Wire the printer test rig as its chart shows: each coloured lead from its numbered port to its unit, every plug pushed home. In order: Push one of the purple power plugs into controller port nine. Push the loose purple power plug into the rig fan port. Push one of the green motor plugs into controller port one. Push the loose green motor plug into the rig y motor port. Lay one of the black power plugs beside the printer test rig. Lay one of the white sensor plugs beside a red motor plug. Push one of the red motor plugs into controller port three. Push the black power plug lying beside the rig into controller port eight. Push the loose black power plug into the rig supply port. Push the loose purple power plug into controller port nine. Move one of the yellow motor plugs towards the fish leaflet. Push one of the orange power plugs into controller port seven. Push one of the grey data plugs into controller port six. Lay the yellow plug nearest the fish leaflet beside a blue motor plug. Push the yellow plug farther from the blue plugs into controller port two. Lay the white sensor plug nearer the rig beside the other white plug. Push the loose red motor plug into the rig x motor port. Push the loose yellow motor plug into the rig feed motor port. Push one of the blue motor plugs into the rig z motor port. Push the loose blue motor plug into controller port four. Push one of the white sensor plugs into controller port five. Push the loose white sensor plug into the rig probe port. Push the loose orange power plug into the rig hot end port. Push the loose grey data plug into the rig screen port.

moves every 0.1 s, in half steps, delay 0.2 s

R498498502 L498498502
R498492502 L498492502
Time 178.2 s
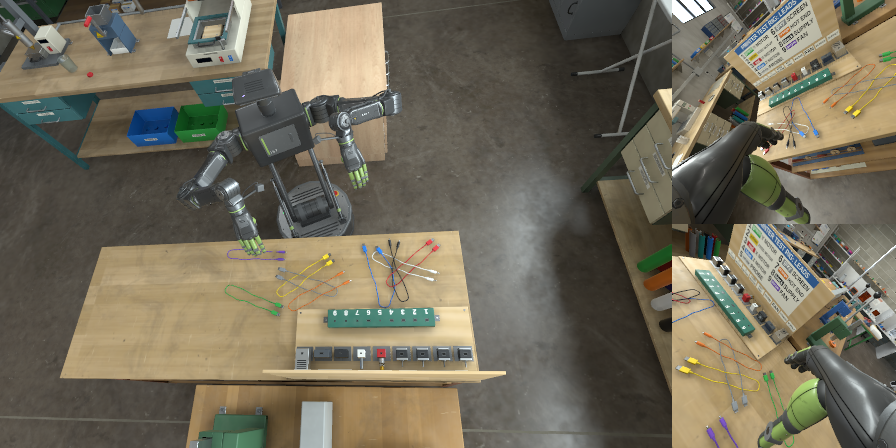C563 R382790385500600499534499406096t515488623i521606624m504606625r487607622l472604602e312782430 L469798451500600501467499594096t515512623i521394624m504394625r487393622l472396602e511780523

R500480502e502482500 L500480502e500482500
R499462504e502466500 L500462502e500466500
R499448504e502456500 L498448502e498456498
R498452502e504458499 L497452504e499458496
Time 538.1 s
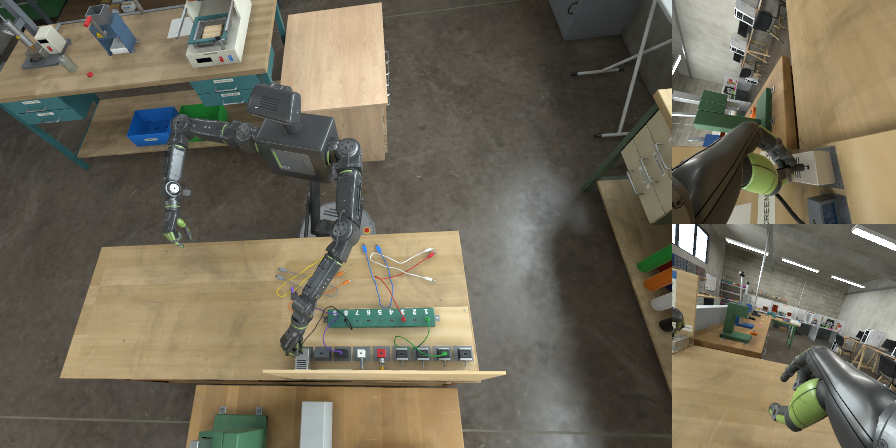C563 R292816397532579447475453415020t515522625i515572625m506544574r490540566l479539559e288779518 L411847293522587457587502548000t514461624i525448625m507446625r490457556l478458551e464787384

hold
hold
L505506503500500500500
hold
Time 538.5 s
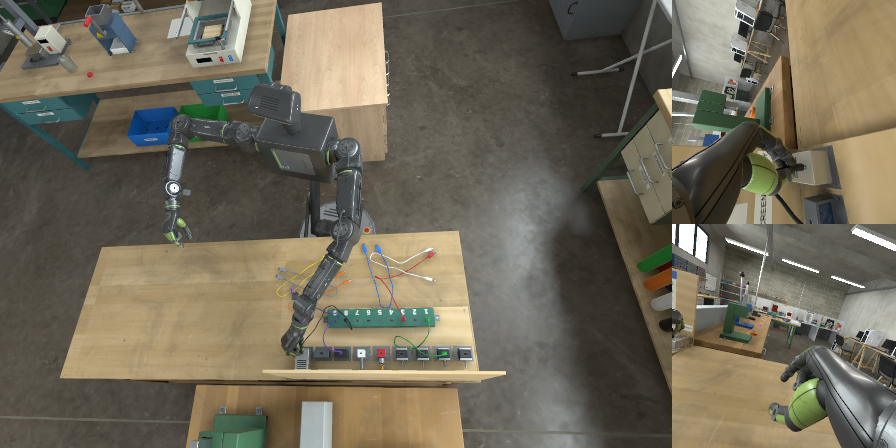C563 R292816397532579447475453415020t515522625i515572625m506544574r490540566l479539559e288779518 L411849293522587457587502548000t514461624i524449625m507446625r490457556l478458551e465787384

hold
L506510501t503484494i497508497m499507497
L506518501t503483494
L507524504m499508497
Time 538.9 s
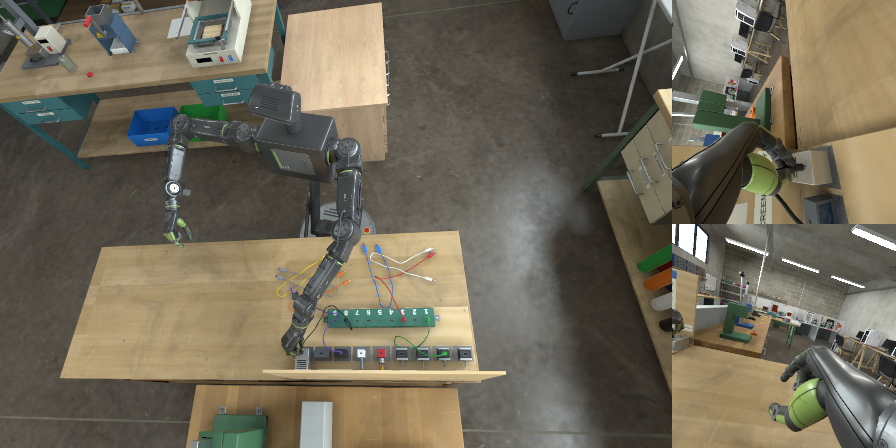C563 R292816397532579447475453415020t515522625i515572625m506544574r490540566l479539559e288779518 L411849293522587456588503548000t514461624i524449625m507446625r490457556l478458551e465788384

L507528504i498508497
R504498499 L507532504
L507536504
hold
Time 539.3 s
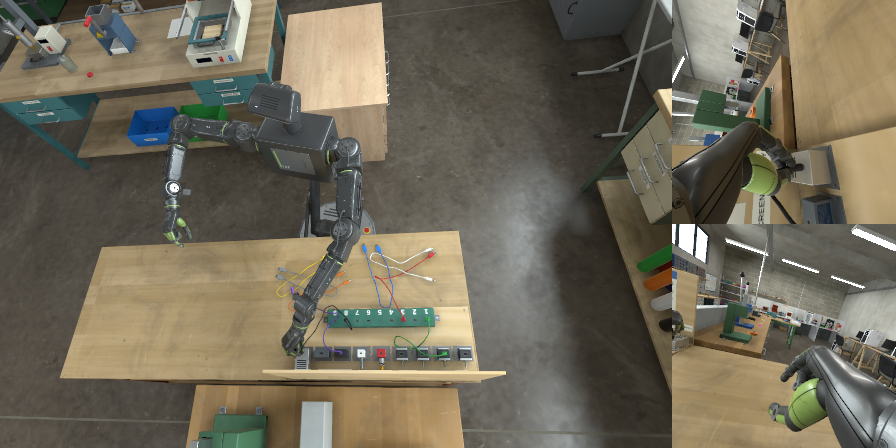C563 R292816398532579447475453415020t515522625i515572625m506544574r490540566l479539559e288779518 L411850293521587456587503548000t512461624i524450625m506446625r490457556l478458551e464790385

hold
L506516501
L506504501
L504498501
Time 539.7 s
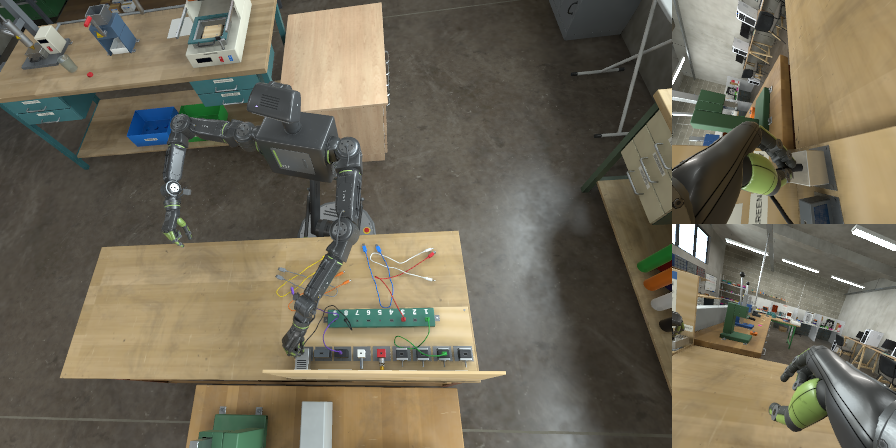C563 R292816398532579447475453415020t515522625i515572625m506544574r490540566l479539559e288779518 L411851293521587455587504548000t511461624i524450625m506446625r490457556l478458551e463790385

L502494500
L502494500
L502494502
hold
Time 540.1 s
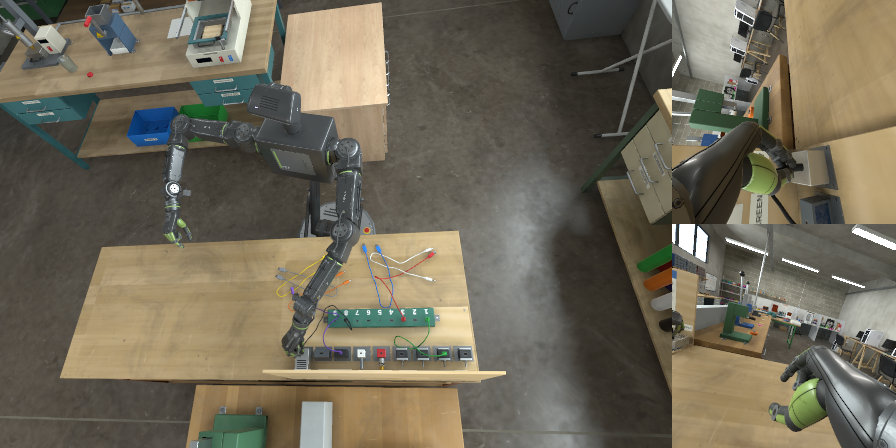C563 R292816397532579447475453415020t515522625i515572625m506544574r490540566l479539559e288779518 L411851293522587457587502548000t513461624i524450625m506446625r490457556l478458551e464789384

hold
hold
hold
R515500497502502502500t500507500i499495500 Lt503486495i498505498m500507496r499500501
R530502492504506503500 Lt502498498i501495500m500497498r499500503l500501501
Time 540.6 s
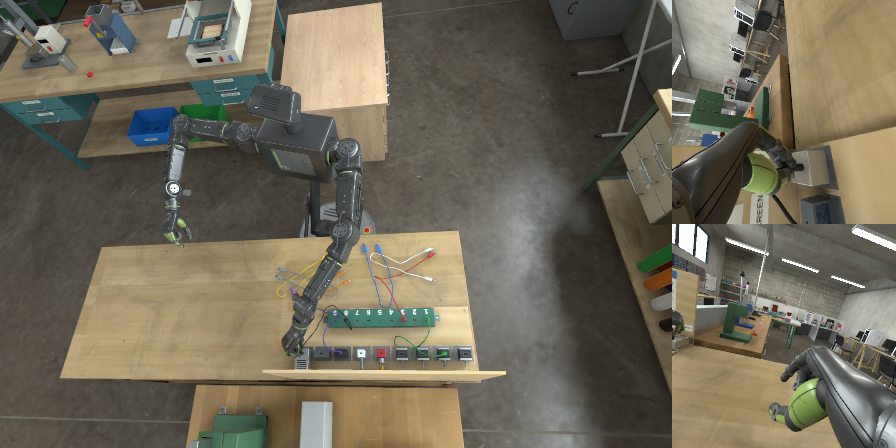C563 R293816397532579447475453415020t515522625i515572625m506544574r490540566l479539559e288779518 L411850293522587457587502548000t513460624i524450625m506446626r490457556l478458551e464789384

R537500489504508501500i500495500 Lt502512500i501481502m500487499r500501506l501501504
R539500490504508501500t500503499i500496499 Lt502517501i500482501m500484500r500502506l501502505
R541502488504508501500t500501500i500497500 L501496504t501518501i500483500m500487501
R542502486504508501500t500504499i500495499 Lt500509501i499493499r500501502
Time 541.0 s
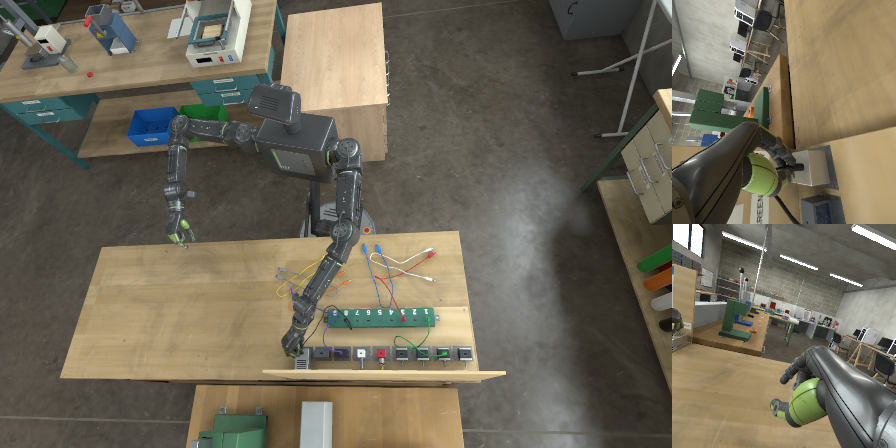C563 R297817396529580448472455415012t515528625i515567626m506544574r490540566l479539559e288779517 L411850292522587457587502548005t514462623i525444626m506441624r490457559l478459552e464789384

R542502484505508503500t501509498i502491498m500500497r500500498l500500498 Lt500503500r500500502l500500502
R544504485505510503500t500499500i500501500m500499500r500500501l500500501 Li499500500r500500502
R564506479508512502500m500500501r500500501l500500501 L500496508r500500502l500500502
R586510471512518502500i499505501 L497492516l500500502
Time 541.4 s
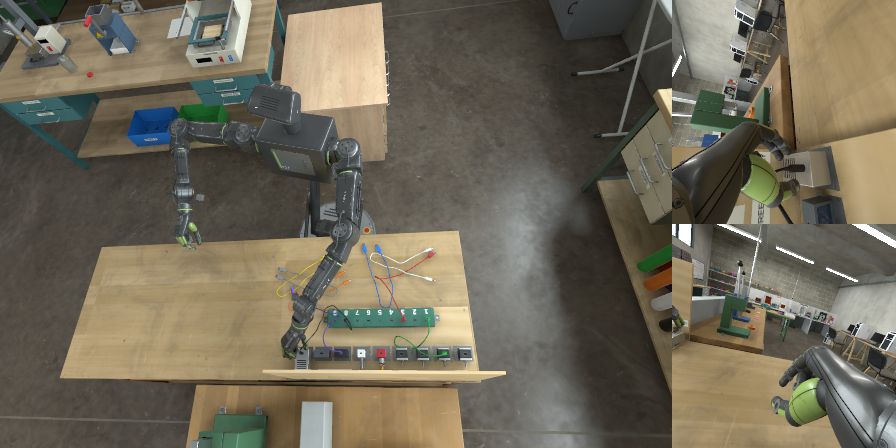C563 R305818393525582449468458415004t515533624i516561624m506544574r490540565l479539559e287779512 L411850293522587456587502548035t515478625i524428626m506428625r490459563l478460557e464789384

R600510463511522504500 L490482527r500501501
R602508462511522504500 L484472538r500501501
R601510464514522503500e513518358 L484450538l501501501
R599512465516522503500e529516349 L489428532
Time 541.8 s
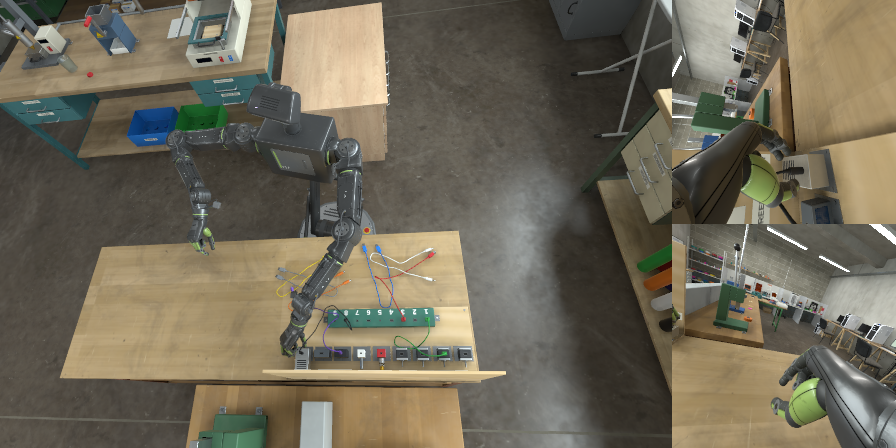C563 R321820386517586453458463417009t515529624i515564625m506544575r490540566l479539560e285783497 L409848295522587456587502548035t515478625i524429626m506428625r490459565l478460559e467786384

R600510463514520503500e546514348 L510420529506494509500
R601512464514520503500e564514350 L537428530512486519500
R601512464516522503500e579512357 L562448535517480526500
R601512464516522501500e592512370 L577466541517480528500
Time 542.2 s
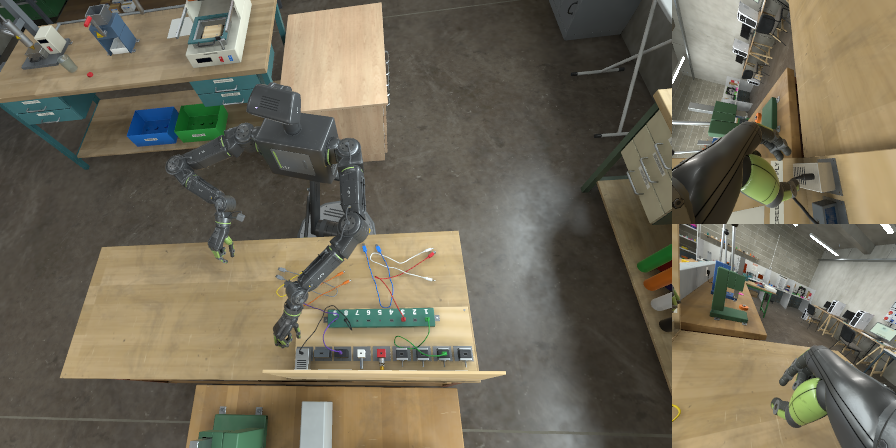C563 R344823377508591460444471422010t515529624i515564625m506544575r490540566l479539560e294787458 L408834303519589459586505551035t515478625i524429626m506428625r490460566l479461560e478774384

R601512464516520501500e602508384 L585478544517480528500
R600514463514520501500e611510398 L582480546514482530500
R598512463514520501500e614508413 L582480548512482531500
R598512463515520499500e619506427 L582480550512482531500
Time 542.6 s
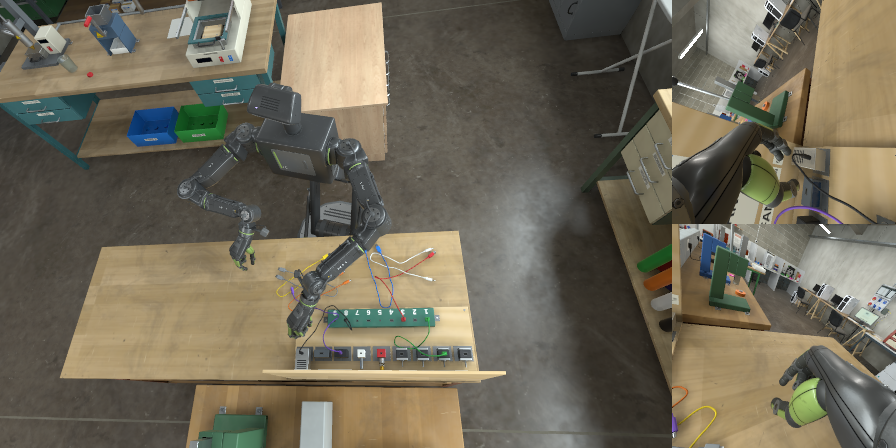C563 R363826371502595469434478428010t515529624i515564625m506544575r490540566l479539560e309789438 L422828310508595470577513563035t515478625i524429626m506428625r490460566l479461560e495772388

R597514465515520497500e619494439 L582482550512484531500
R595520467515520497500e618484451 L580482547510484531500
R577540471515520499500e607502469 L580482547508484532500
R556564477513520497500e593526483 L580482549505486534500
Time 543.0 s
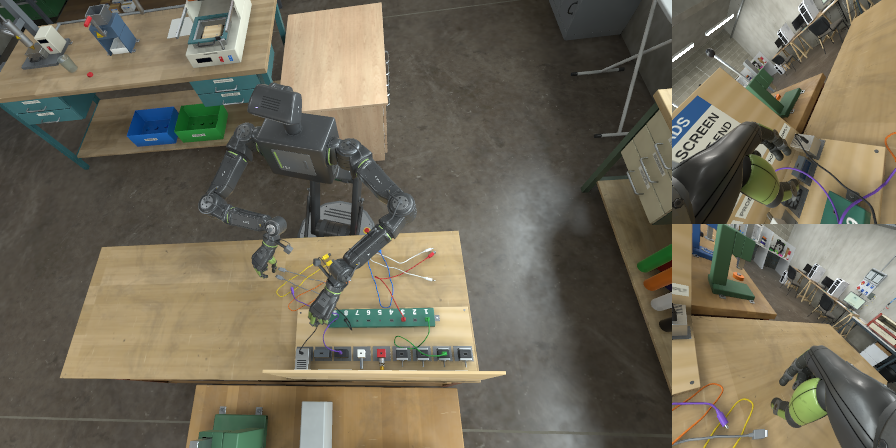C563 R387830362499598481422487438010t515529624i515564625m506544575r490540566l479539560e341788419 L441823321486597478562525575035t515478625i524429626m506428625r490460566l479461560e521774403

R529588488513518495500 L577482551503486533500
R507596495513518495500 L577482551503486533500
R496586501511516496500 L577482551501488533500
R495566503509512498500 L578484549499488533500
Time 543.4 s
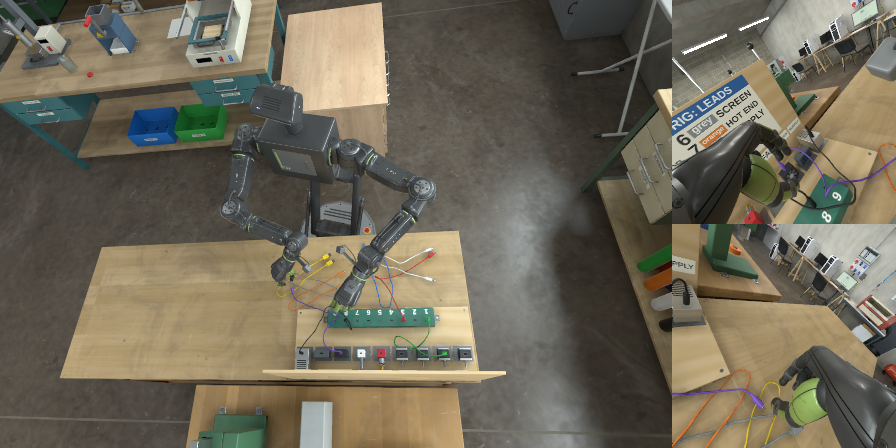C563 R398846357499600493414496449010t515529624i515564625m506544575r490540566l479539560e357796418 L457819332465591479545536582035t515478625i524429626m506428625r490460566l479461560e537778421

R497538504504508499500 L569486543496490530500
L554488536497492524500
L530492523
L508494512499498504500
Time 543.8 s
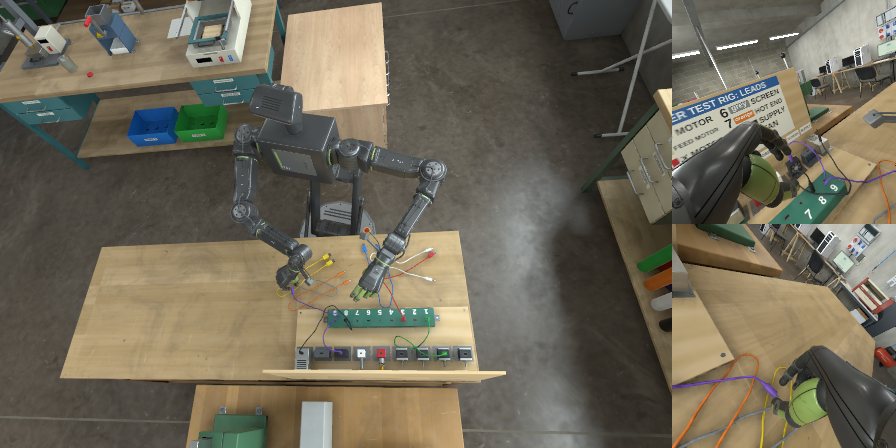C563 R398858358500600498410500456010t515529624i515564625m506544575r490540566l479539560e361801419 L471816340449582474530545584035t515478625i524429626m506428625r490460566l479461560e544779436

hold
R498498502
hold
hold
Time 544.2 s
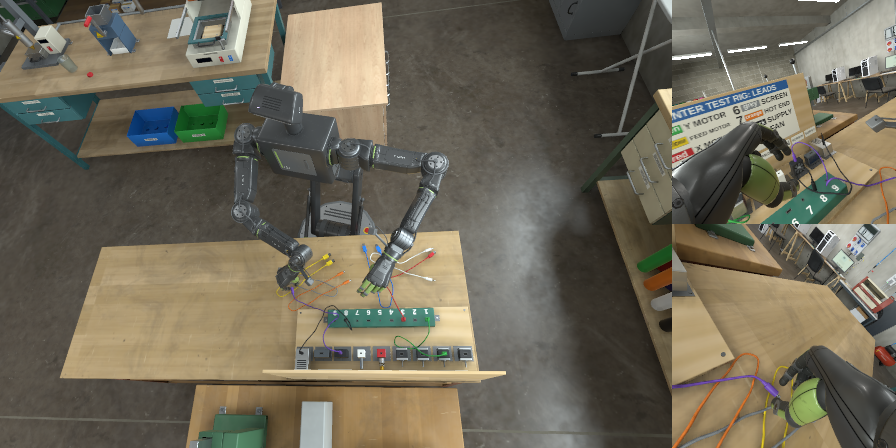C563 R397858358500600498410500456010t515529624i515564625m506544575r490540566l479539560e361801419 L476815342445579472525547584035t515478625i524429626m506428625r490460566l479461560e546780441

L497496504
R495498503 L493496505
L491496504
hold
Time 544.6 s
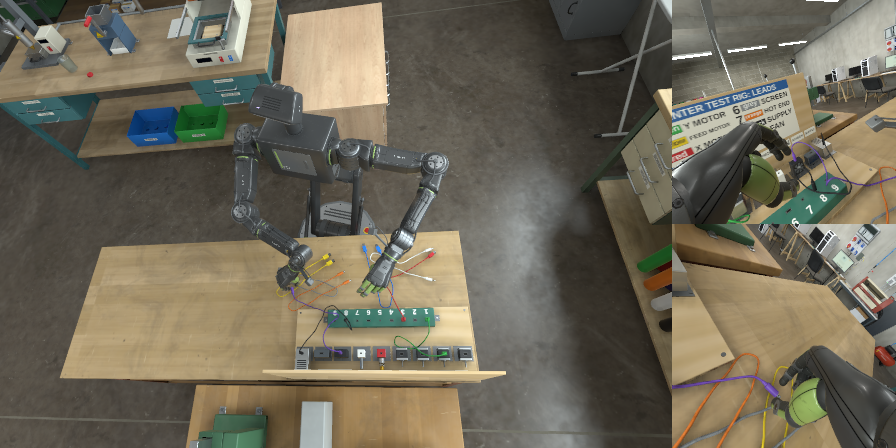C563 R398858358500600498410499456010t515529624i515564625m506544575r490540566l479539560e361801419 L476816342445579472525547585035t515478625i524429626m506428625r490460566l479461560e546780441

hold
hold
R490508500500504498500
R482520496502510498500
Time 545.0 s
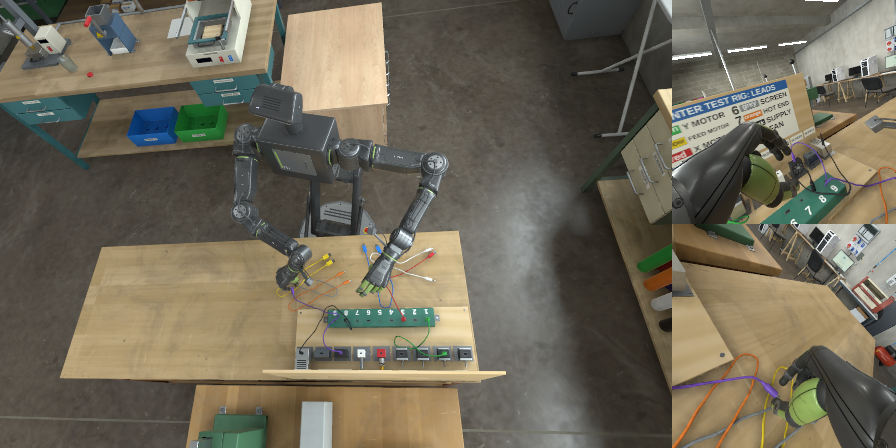C563 R397858357500600498410499456010t515529624i515564625m506544575r490540566l479539560e360802419 L475815342445579473525547584035t515478625i524429626m506428625r490460566l479461560e545780441

R482528496502512500500
R494528499502510500500
R498524502502506500500
R499516504
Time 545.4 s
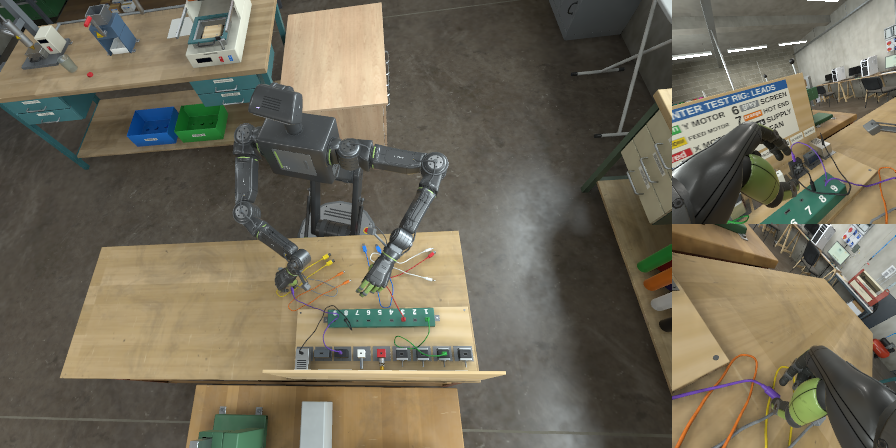C563 R394864356501600500407501463010t515529624i515564625m506544575r490540566l479539560e363804419 L475816342445579473525547585035t515478625i524429626m506428625r490460566l479461560e545780441

R497508504
hold
hold
hold
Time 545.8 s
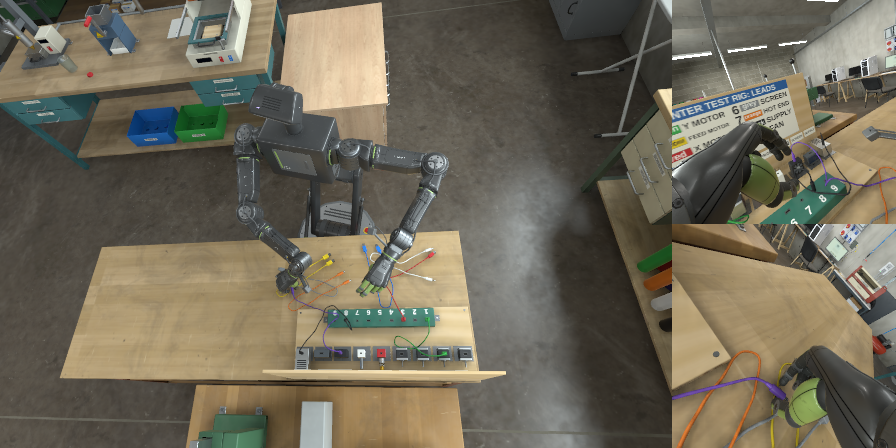C563 R394866356500600500407501464010t515529624i515564625m506544575r490540566l479539560e364805420 L475815342445579473525547584035t515478625i524429626m506428625r490460566l479461560e545780441

hold
hold
R498498502
hold
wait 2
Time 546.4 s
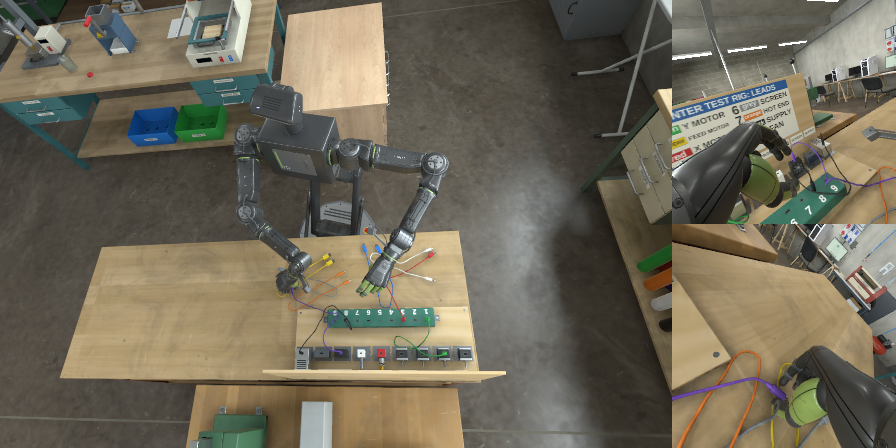C563 R394867356501600500407501464010t515529624i515564625m506544575r490540566l479539560e364805420 L475816342445579473525547584035t515478625i524429626m506428625r490460566l479461560e545780441

hold
Rt500505500i500496500
hold
Ri500496500
Rt500504500i500496500
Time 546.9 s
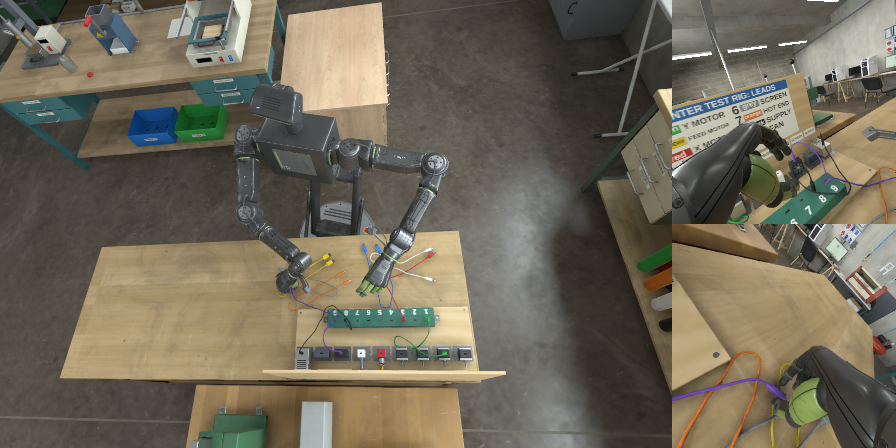C563 R394867356501600500407501464006t515532624i515563625m506544575r490540566l479539560e364805420 L475816342445579473525547584035t515478625i524429626m506428625r490460566l479461560e545780441

Rt500504500i500496500
Rt500504500i501496500
Rt500503499i500497499m500500499
Rt501508497i502492497m500500497r500500497l500500498
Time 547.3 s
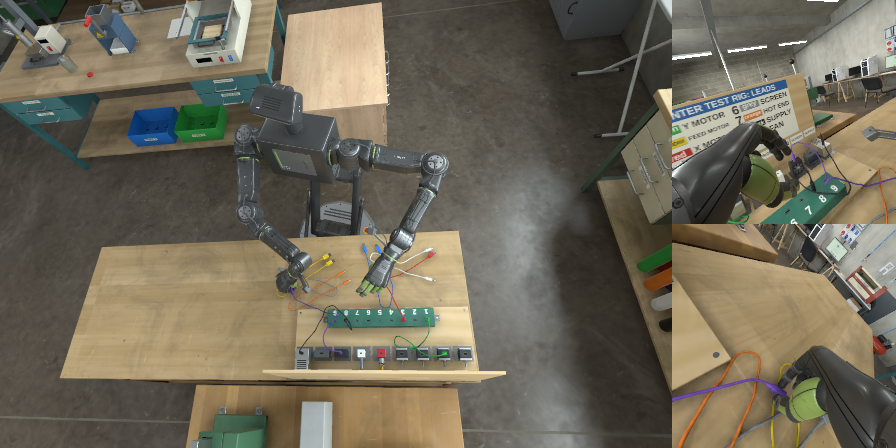C563 R394867356501600500407501464001t515535624i516559626m506544575r490540566l479539560e364805420 L475816342445579473525547584035t515478625i524429626m506428625r490460566l479461560e545780441

Rt501513495i502487495l501500497
Rm500500497r500500497
Rt501513495i502487495m500500497r500500497l501501497
Rm500500497r500500497
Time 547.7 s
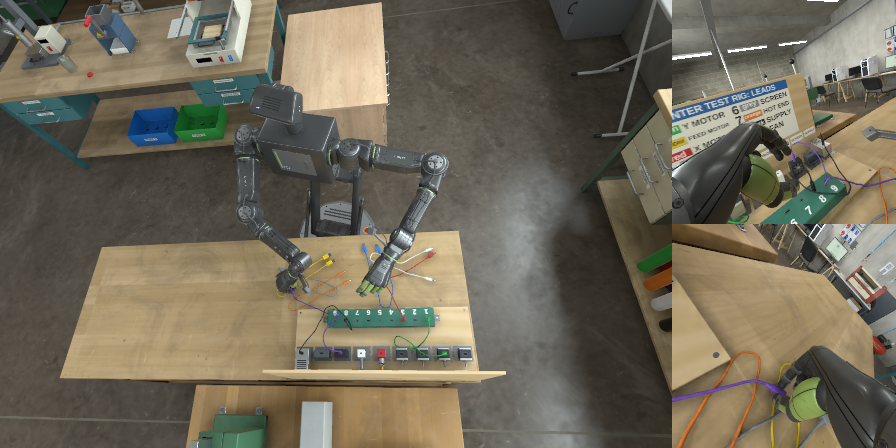C563 R394867356501600500407501464000t515537624i516558625m506544572r490540564l479539557e364805420 L475816342445579473525547584035t515478625i524429626m506428625r490460566l479461560e545780441

Rt502513496m500500497r500500497l500500498
Rm500500497r500500497l500500498
hold
Rm500500497r500501497l500501498
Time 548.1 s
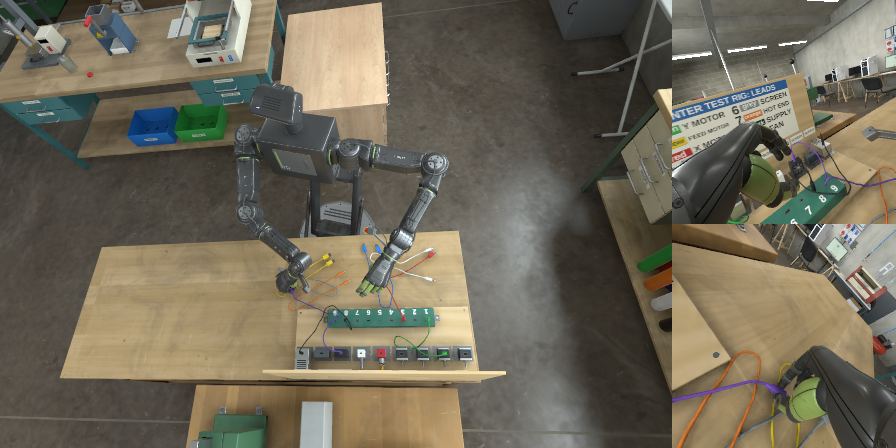C563 R394867356501600500407501464000t515537624i516557625m506544568r490540560l479540555e364805420 L475816342445579473525547584035t515478625i524429626m506428625r490460566l479461560e545780441

hold
Rm500500497l500501498
hold
R497492504m500501498r500501499l500501499
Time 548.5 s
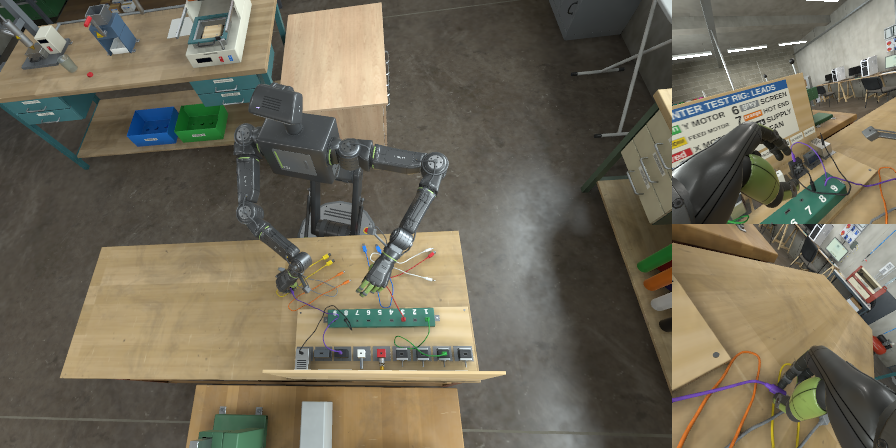C563 R394866356501600500407501464000t515537624i516557625m507544565r490541557l478541552e364805420 L475816342445579473525547584035t515478625i524429626m506428625r490460566l479461560e545780441

R497488504e503488495
R500480502
R500474502r499501499
R499464504
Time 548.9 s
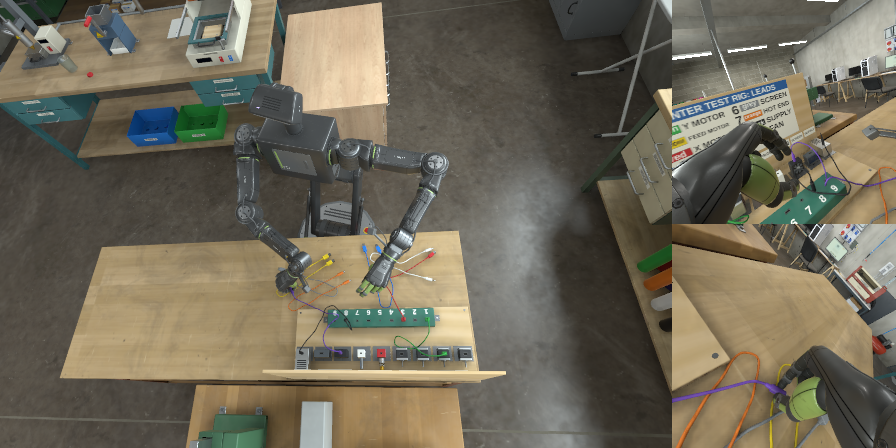C563 R394865356500600500407500464000t515537624i516557625m507545563r490542556l478542551e364804419 L475816342445579473525547584035t515478625i524429626m506428625r490460566l479461560e545780441

R497460504
R500474502
R498490502
hold
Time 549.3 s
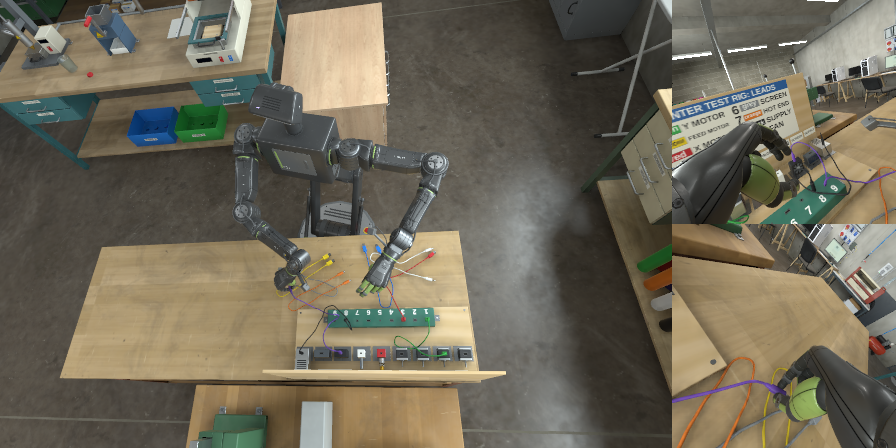C563 R394858356500600500407501464000t515537624i516557625m507545563r490543556l478542551e362801418 L475816342445579473525547584035t515478625i524429626m506428625r490460566l479461560e545779441

hold
R484492499498492500500
R470488496496484499500
R460488494495476497500
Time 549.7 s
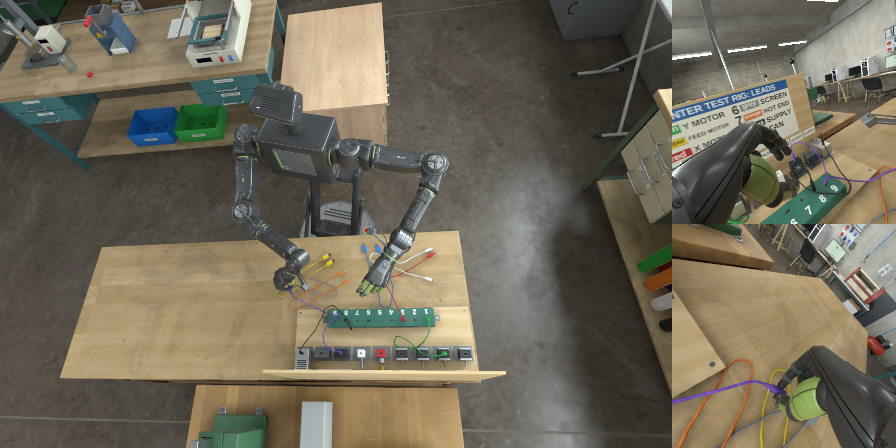C563 R393858356501600500408500462000t515537624i516557625m507545563r490543556l478542551e360800418 L475816342445579473525547585035t515478625i524429626m506428625r490460566l479461560e545779441

R461490492493468494500
R463488492493464494500
R465488491493464496500e436488513
R464490488493466494500e440486514
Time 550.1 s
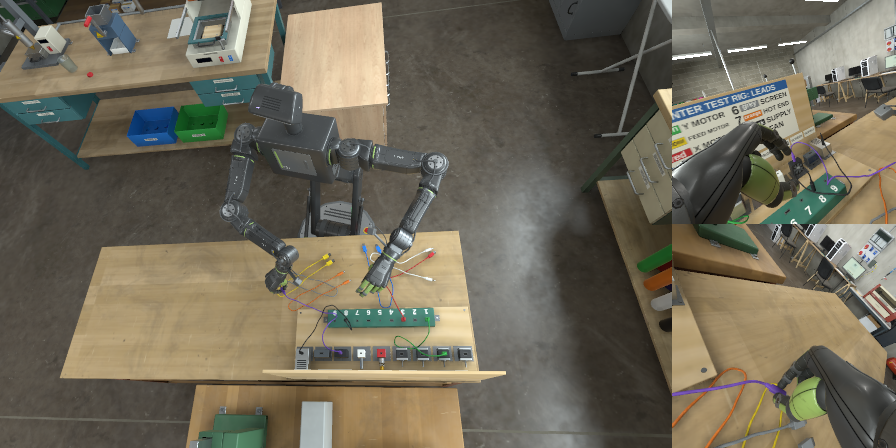C563 R385856354504600496418501443000t515537624i516557625m507545563r490543556l478542551e346799420 L475815342445579473525547584035t515478625i524429626m506428625r490460566l479461560e545779441

R464492486493466494500
R464492486495464495500
R464492484495464493500
R465494482495466493500
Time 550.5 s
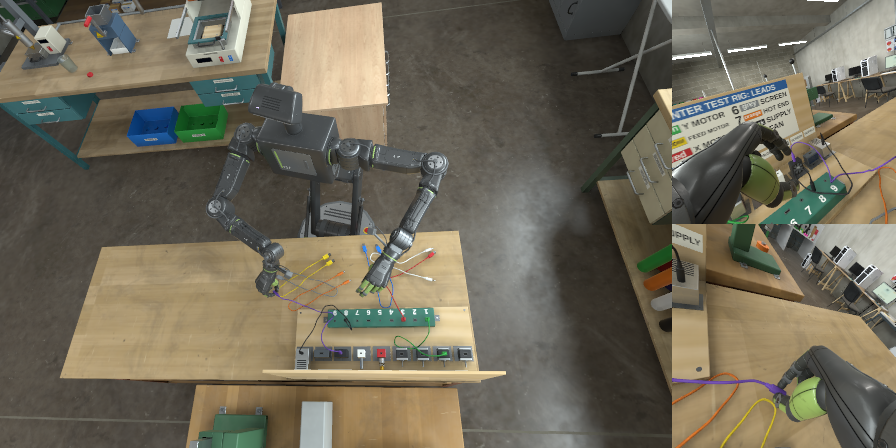C563 R378854350508599493436500423000t515537624i516557625m507545563r490543556l478542551e332797424 L475816342445579473525547585035t515478625i524429626m506428625r490460566l479461560e545779441

R465494481495466493500
R467494481495472493500
R469494483497480495500
R479496492498488498500t503513496
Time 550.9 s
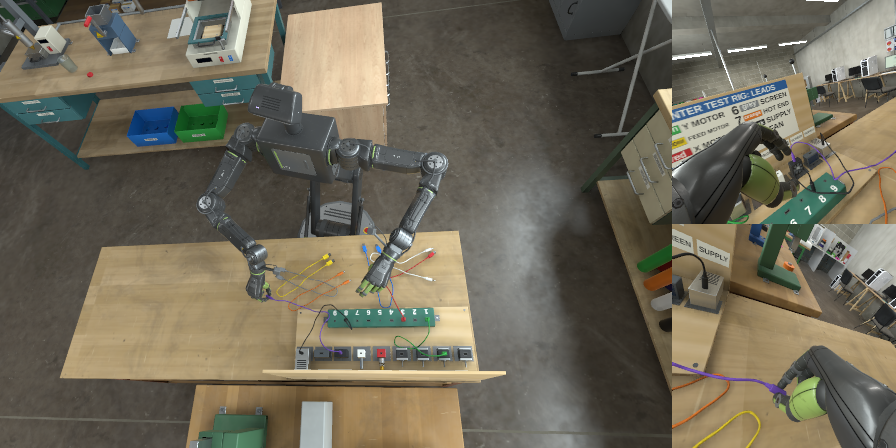C563 R371853345515599494456501410000t515537624i516557625m507545563r490543556l478542551e323797429 L475815343445579473525547585035t515478625i524429626m506428625r490460566l479461560e545779441

hold
hold
R500498502498502500500
hold
